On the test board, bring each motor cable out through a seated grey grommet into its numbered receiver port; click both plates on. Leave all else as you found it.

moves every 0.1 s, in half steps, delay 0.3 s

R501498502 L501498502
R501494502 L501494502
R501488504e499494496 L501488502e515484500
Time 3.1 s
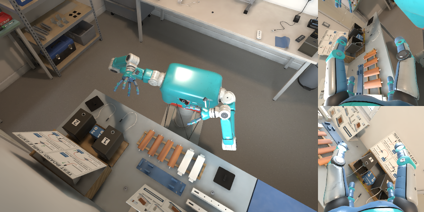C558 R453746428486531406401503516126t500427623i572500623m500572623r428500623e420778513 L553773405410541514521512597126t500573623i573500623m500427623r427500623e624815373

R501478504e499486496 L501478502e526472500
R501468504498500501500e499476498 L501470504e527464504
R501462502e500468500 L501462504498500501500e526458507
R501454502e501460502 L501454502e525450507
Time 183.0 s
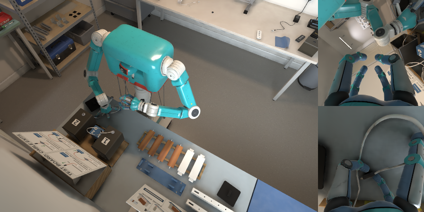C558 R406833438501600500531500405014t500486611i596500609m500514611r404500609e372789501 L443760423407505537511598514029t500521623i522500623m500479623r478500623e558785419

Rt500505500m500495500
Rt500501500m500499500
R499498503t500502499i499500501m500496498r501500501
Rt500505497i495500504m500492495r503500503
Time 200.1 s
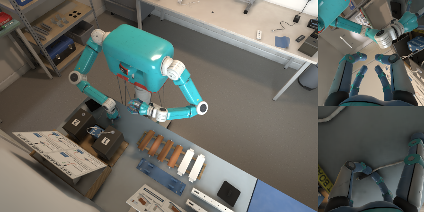C558 R420833427500600500600500506002t500493610i595500609m500508610r407500611e363763470 L457761415407505537511598514029t500521623i522500623m500479623r478500623e570780423

Ri495500504r506500504
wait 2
R501494502t500505496i495500504m500491494
R501484502t500506495m500490493
R501470502i495500504r506500504
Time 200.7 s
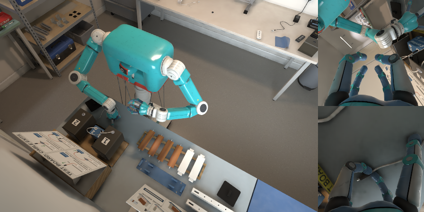C558 R420833427500600500600500506001t500493611i593500611m500508610r409500612e363763470 L457761415407506537511598514029t500521623i522500623m500479623r478500623e570780423

R502460506498500501500t500504497i494500504m500493495r506500504
R499452509492502501500t500502498m500495497r506500503
R496450510486504503500i497500502r506500503
R486460508477506507500i498500501
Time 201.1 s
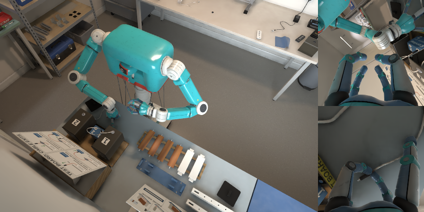C558 R420829427500600500600500506001t500494610i588500615m500508610r414500616e362762469 L457761415407505537512598514029t500521623i522500623m500479623r478500623e570780423

R477474503469510508500
R471482503464510508500
R472484505465510510500 L496498501
R474486504465510510500i498500501r499500500 L481502506
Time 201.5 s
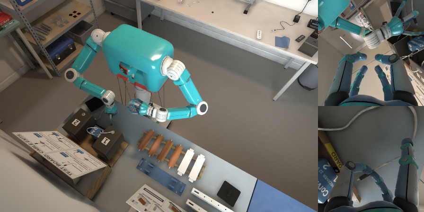C558 R418820429496599486600504502001t500493611i584500618m500508611r420500619e358759471 L457761415407505537511598514029t500521623i522500623m500479623r478500623e570780423

R473486502465510510500 L461504511
R473486502465510510500 L447500524
R474484504465510510500 L445496535
R473484502464510508500 L457492537498500501500
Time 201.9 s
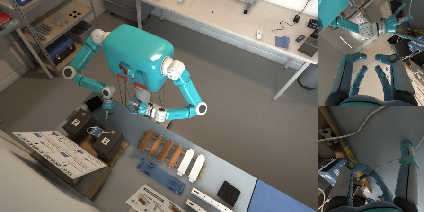C558 R411817428488592462599510492001t500493611i582500619m500508611r420500619e352760477 L454761415407505537512598514029t500521623i522500623m500479623r478500623e569780422

R473486502464510508500 L471490531
R473486502465512510500 L488494518
R475486502463510510500
R475486502463510510500
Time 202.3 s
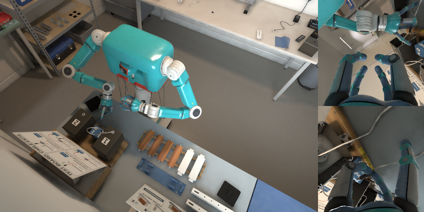C558 R404814428478576439597513480001t500493611i581500619m500508611r419500619e348763485 L443760423407505537511598514029t500521623i522500623m500479623r478500623e559784418

R473486502465510510500
R473486502465510510500
R473486502465510510500e502512516
R473488502465510510500e503512514
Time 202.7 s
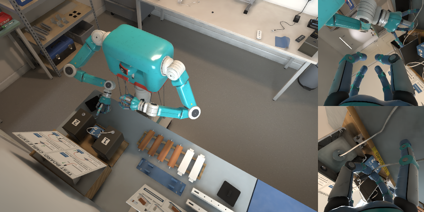C558 R399811428469558425595513470001t500493611i581500619m500508611r419500619e348765490 L443760423407505537511598514029t500521623i522500623m500479623r478500623e559784418

R472488500463510509500e506514515 L500496500
R474488500463510509500
R475488502465510510500
R474488500467510509500
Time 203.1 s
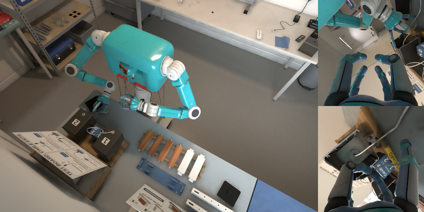C558 R393808428459535416591510460001t500493611i581500619m500508611r419500619e348768494 L443760423407505537511598514029t500521623i522500623m500479623r478500623e559785418

R474488500467510509500e514520518
R481490501473508507500e515526526
R486492503481506506500e514524529
R492496501490504502500e507514519
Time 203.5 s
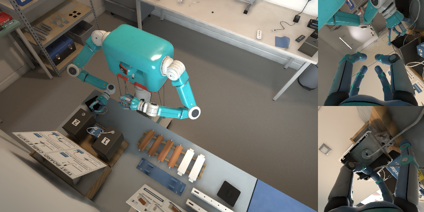C558 R387805428451509413587504451001t500493611i581500619m500508611r419500619e350771497 L443760423407505537511598514029t500521623i522500623m500479623r478500623e558784418

hold
R500498500498500501500
hold
hold
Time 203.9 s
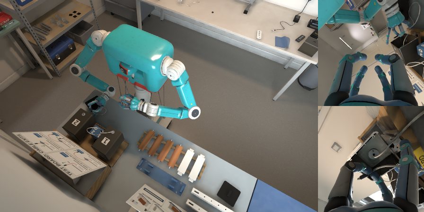C558 R384804428447497415585500447001t500493611i581500619m500508611r419500619e352776502 L443760423407505537511598514029t500521623i522500623m500479623r478500623e558784418

Ri495500502
Ri497500502
Ri493500503
Ri493500503
Ri493500503
Ri493500503
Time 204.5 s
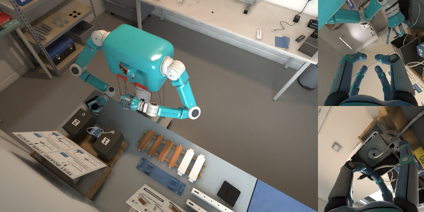C558 R384804428447497415585500447001t500493611i579500620m500508611r419500619e352776502 L443760423407505537511598514029t500521623i522500623m500479623r478500623e558784418

Ri493500503
Ri493500502
Ri493500502
Ri493500502
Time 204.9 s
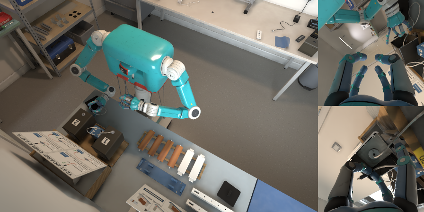C558 R384804428447497415585500447001t500493611i572500624m500508611r419500619e352776502 L443760423407505537511598514029t500521623i522500623m500479623r478500623e558784418

hold
hold
Ri502500499
Ri492500501
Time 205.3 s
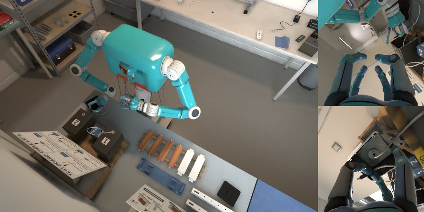C558 R384804428447497415585500447001t500493611i564500626m500508611r419500619e352776502 L443760423407505537511598514029t500521623i522500623m500479623r478500623e558784418

hold
hold
Ri492500501
Ri492500501
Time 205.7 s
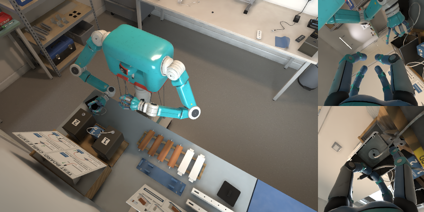C558 R384804428447497415585500447001t500493611i559500627m500508611r419500619e352776502 L443760423407505537511598514029t500521623i522500623m500479623r478500623e558784418

Ri492500501
Ri492500500
Ri492500500
hold
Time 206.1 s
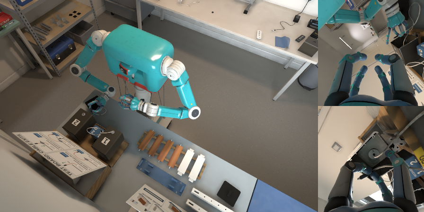C558 R384804428447497415585500447001t500493611i549500628m500508611r419500619e352776502 L443760423407505537511598514029t500521623i522500623m500479623r478500623e558784418

hold
Ri503500499
Ri503500499
hold
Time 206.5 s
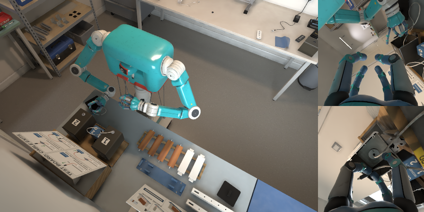C558 R384804428447497415585500447001t500493611i541500629m500508611r419500619e352776502 L443760423407505537511598514029t500521623i522500623m500479623r478500623e558784418

Ri503500499
Ri503500499
hold
hold
hold
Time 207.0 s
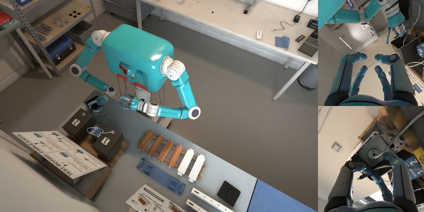C558 R384804428447497415585500447001t500493611i545500627m500508611r419500619e352776502 L443760423407505537511598514029t500521623i522500623m500479623r478500623e558784418

hold
R493494481506500504500i503500498
R485492463510500509500
R480492456510500509500
R482496460509500507500i499500498
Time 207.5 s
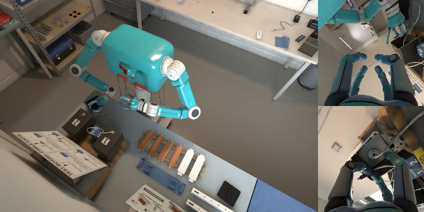C558 R383804426448497415585502447001t500493611i547500627m500508611r419500619e352775502 L443760423407505537511598514029t500521623i522500623m500479623r478500623e558784418

R484496465506500504500
R486496471503500503500i497500499
R486496476
R485496478e497490486
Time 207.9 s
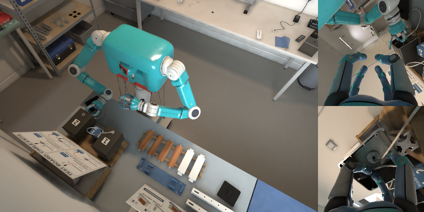C558 R379803417448500415585510448001t500493611i547500624m500508611r419500619e351773497 L443760423407505537511598514029t500521623i522500623m500479623r478500623e558784418

R490492487e496490489
R498486494
R499484498 L501498502
R500482500
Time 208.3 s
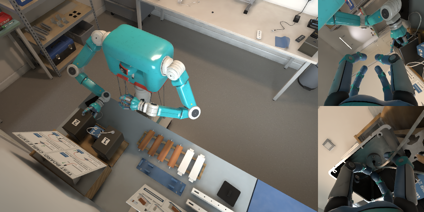C558 R376803413448500415585510448001t500493611i546500624m500508611r419500619e350771495 L443760423407505537511598514029t500521623i522500623m500479623r478500623e558784418

R500482500496500500500
R502480499490500497500i499500499
R504482499488498496500
R504484500486498497500
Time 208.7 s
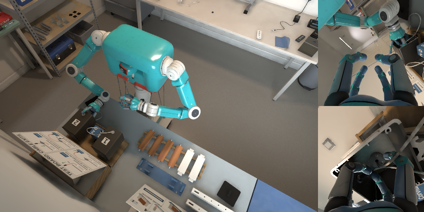C558 R376801413448500415585511448001t500493611i546500624m500507610r419500619e349770495 L443760423407505537511598514029t500521623i522500623m500479623r478500623e559784418

R501488504486500497500
R502488506487500499500
R502486506488498498500
R502484506491498499500
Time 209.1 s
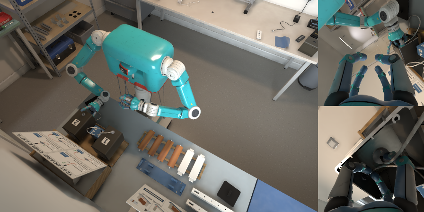C558 R376798413449493415585505448001t500492611i545500623m500507611r419500619e349770495 L443760423407505537511598514029t500521623i522500623m500479623r478500623e559784418

R501482504493500499500
R501482504494500500500
R501482504
hold
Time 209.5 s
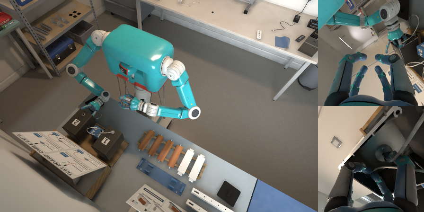C558 R376796413449488415586500449002t500493611i547500623m500508611r419500619e350771496 L443760423407505537511598514029t500521623i522500623m500479623r478500623e558784418

hold
hold
Rt500492499i547500486m500507499r489500493
Rt500491499i554500477m500508499
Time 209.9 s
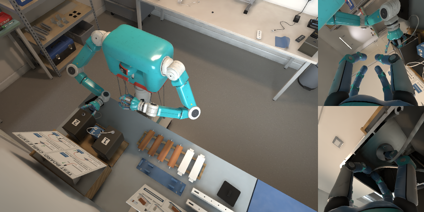C558 R376795414449486415586499448002t500492612i549500623m500508612r419500619e350771496 L443760423407505537511598514029t500521623i522500623m500479623r478500623e558784418

Rt500490499i546500479m500509499r489500492
Rt500491501i516500488m500510501r492500493
Ri502500498
Rt500492503m500510503
R496500500500500500500t500492504m500511505
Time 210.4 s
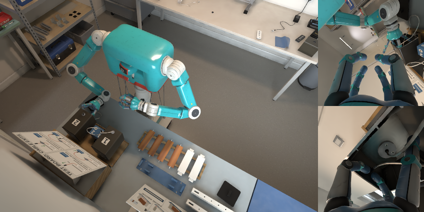C558 R377794415449485415586498449009t500488609i596500609m500510609r409500613e350771496 L443760424407505537511598514029t500521623i522500623m500479623r478500623e559784418

R502504510499502503500t500497502i501500499m500504503
R511506522503502501500t500502500i497500502m500498500r501500501e504506505
R518506534508502499500t500508497i495500504m500489495r503500503e502506510
R525500542515502494500t500511494i495500504m500484490r505500504e496504517
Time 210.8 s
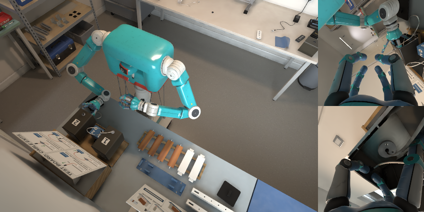C558 R377793415449485415586498449013t500486608i596500609m500512608r404500609e350771497 L443760424407505537511598514029t500521623i522500623m500479623r478500623e559784418

R529492546523500487500t500508496i495500504m500489493r505500504e493500520
R529488545527500482500t500495504i505500496m500508505r497500498e492502527
R526490543529500482500r496500497e500512537
R524490538524500486500e503516535
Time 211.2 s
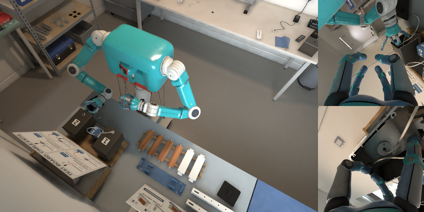C558 R382794422448493415585500447000t500492606i590500613m500504604r407500611e349772500 L443760423407505537511598514029t500521623i522500623m500479623r478500623e559784418

R519490531517500489500r499500499
R512494519512500493500
R505496507i501500499m500501501r498500498
hold
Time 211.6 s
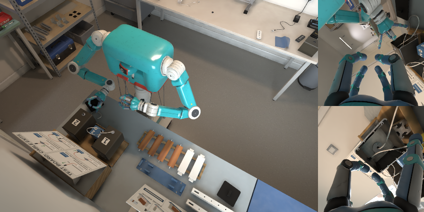C558 R387793430448514416585500448012t500486611i595500610m500512610r405500609e349774505 L443760423407505537511598514029t500521623i522500623m500479623r478500623e559784418

hold
Rt500498502i499500501m500502502r499500499
Rt500486510i494500505m500514510r504500503
Rt500468515i485500511m500536515r513500509
Rt500451511i480500513m500551511r518500511
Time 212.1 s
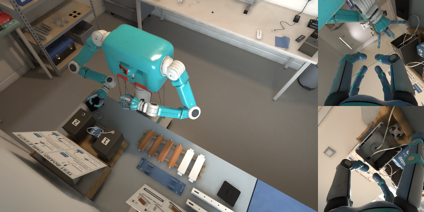C558 R388793433449520416585500448015t500485611i596500609m500515611r406500610e349774507 L443760423407505537511598514029t500521623i522500623m500479623r478500623e558784418

Rt500458503i481500510m500546502r516500508
Rt500472498i488500506m500529497r509500504
Rt500487497r503500500
Rr499500498
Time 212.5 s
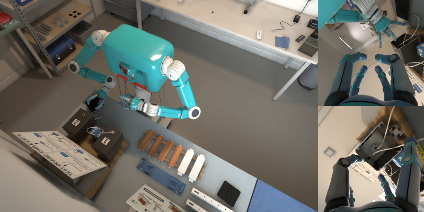C558 R388793433449520416585500448073t500457626i585500617m500544626r418500620e349774507 L443760423407505537511598514029t500521623i522500623m500479623r478500623e559784418

Rr497500497
R503494497503502497500t500508499i491500500m500492499r504500497
R508488488511502491500t500512500i488500500m500488500r509500497
R512482482521500487500t500511500i488500500
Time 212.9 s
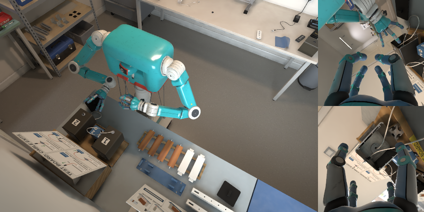C558 R388793433449520416585500448126t500428624i573500623m500572624r431500626e349774507 L443760423407505537511598514029t500521623i522500623m500479623r478500623e559784418

R514476477526500485500t500509500i489500500m500489500r508500499
R516474474529500482500t500506500i489500500m500489500r510500500
R514474475530500479500t500505500i489500500m500489500r511500500e509488453
R510472477530502479500t500505500i489500500m500489500r511500500
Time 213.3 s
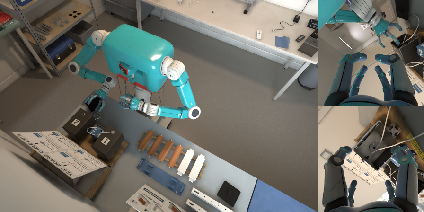C558 R389791430450529419585500447109t500439624i562500623m500562624r439500624e350774504 L443760423407505537511598514029t500521623i522500623m500479623r478500623e559784418

R506470478531500481500t500506500i489500500m500489500r511500500
R501472482533500480500t500507500i488500500m500489500r511500500
R496472484531500481500t500508500i488500500m500489500r512500500
R490472485531500481500t500508500i488500500m500488500r512500500
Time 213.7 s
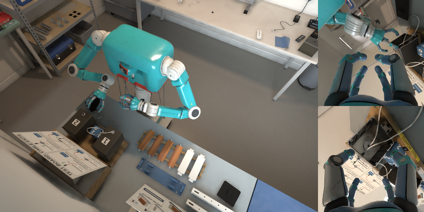C558 R392786425455553428585500447091t500446624i550500623m500550624r450500623e352772494 L443760423407505537511598514029t500521623i522500623m500479623r478500623e559784418

R485474484530500479500t500508500i488500500m500488500r512500500e497476471
R481476484530500479500t500511500i487500500m500487500r513500500e486464471
R476476484531500481500t500512500i487500500m500487500r513500500e478454472
R472476483531500481500t500513499i489500499m500488499r512500499e477448475
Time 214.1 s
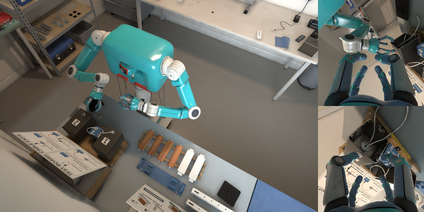C558 R392781422465574443585500448069t500454624i537500624m500538624r462500624e353769487 L443760423407505537511598514029t500521623i522500623m500479623r478500623e559784418

R470478484531500481500t500514499i494500499m500493499r506500499e477446479
R468478485530500479500t500513500i496500500m500495500r505500500e475446482
R468478485530500479500t500503499i494500498m500494498r506500498e478446483
R466480486531500481500t500508496i483500493m500484493r517500493e481446484
